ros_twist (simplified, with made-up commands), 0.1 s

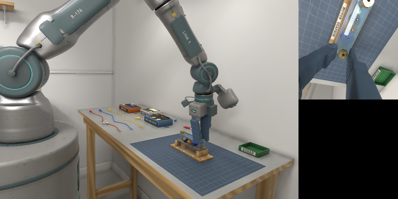R 605 -130 77, 17 4 -99, 97 17 17, 25. Base. Camera 35 -644 344, 52 84 -17, 85 -52 4

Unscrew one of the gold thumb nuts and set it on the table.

twist: {linear: {x: -0.003, y: -0.024, z: 0.003}, angular: {x: -0.02, y: 0.00, z: -1.88}}
gripper: {position: 0.025}
cmd_vel: {linear: {x: 0.000, y: 0.000}, angular: {z: 0.00}}
